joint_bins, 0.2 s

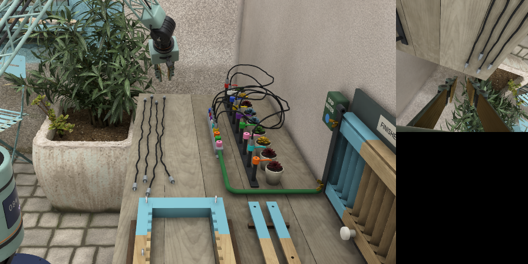R joints -35 36 103 65 33 61, 660 647 129, 3 62 -78, -98 -14 -14, 32. Torso joints 38. Base. Camera 659 -1165 756, 9 89 -45, 100 -7 5

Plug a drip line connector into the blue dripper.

129 137 135 172 130 109 81 128 128 128 128
